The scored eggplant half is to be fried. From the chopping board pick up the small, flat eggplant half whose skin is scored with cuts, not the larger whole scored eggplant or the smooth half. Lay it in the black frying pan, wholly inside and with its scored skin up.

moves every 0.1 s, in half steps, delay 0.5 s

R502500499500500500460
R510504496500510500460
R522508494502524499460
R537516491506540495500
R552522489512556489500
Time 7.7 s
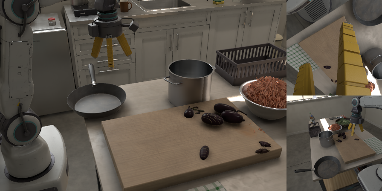C531 R476602485501600501492499600101e425543441

R558524487518562484462
R556524485524562479500
R553522485527560476500
R553522485530556477500
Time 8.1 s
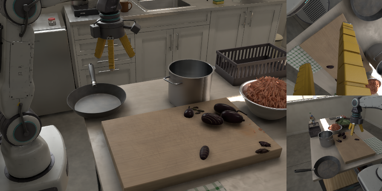C531 R479603484502600502505498600099e426543441

R551522485531552475500
R548522485533548477500
R548520485536546477500
R549522484537546478500
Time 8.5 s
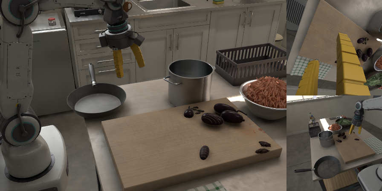C531 R492609482521597513552478583065e424543438

R551524482540546479500
R554526482544548480500
R557530480545550488500
R560534477546552497500
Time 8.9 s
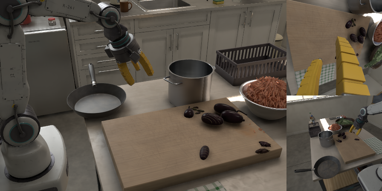C531 R501614480541588523570454554059e421542435

R561538476542552509500
R560540474538552520500
R560542474536554527500
R558544476536554529500
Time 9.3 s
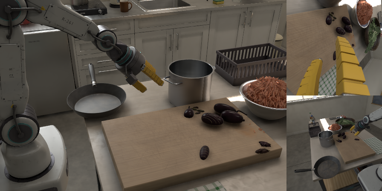C531 R513620476564571529574433503059e423542435

R557544477533554529500
R554546477532554531500
R554548477529556530500
R553548478529556530500
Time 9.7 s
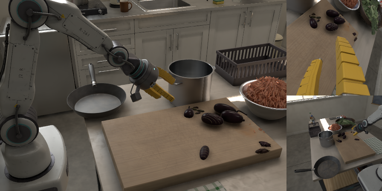C531 R525628472566571525574445460059e433545437

R551550479526558530500
R548552482523558530500
R545554482521558530500
R544554483519560531500
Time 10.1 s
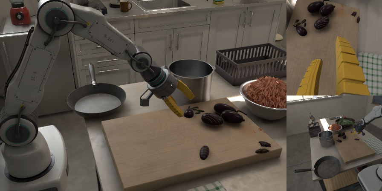C531 R538639467556581517554480418059e452553441

R539552487516556528500
R532546491513548524500
R523536493507538518500
R516528494506528513500
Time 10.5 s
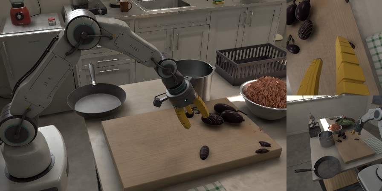C531 R549651464542590510514505401059e467564443

R510516496502518509500
hold
R502500499
R499500498
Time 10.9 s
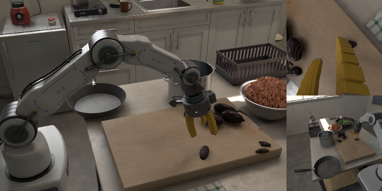C531 R556661462527596506475513404059e479578444

hold
R502504499498500504500
R502510499496500514500
R504520499496500520500
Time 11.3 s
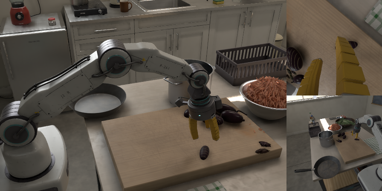C531 R558663462523597505467513406059e482583445

R504528499494498521500
R503534500494498521500
R502540499496500517500
R499544498498500510500
R499536498
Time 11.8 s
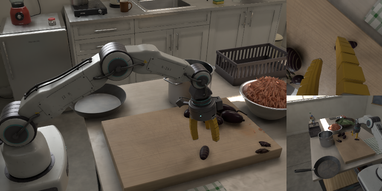C531 R558665461516599504467509406059e486590446

R500522500
R499514498
R500508497
hold
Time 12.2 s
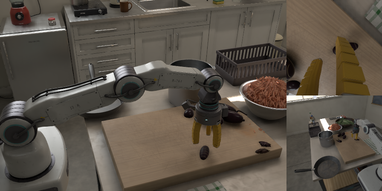C531 R559673462503600501467501406059e492609447

hold
R502504499500500500460
R502502499500500500460
R502502499500500500460
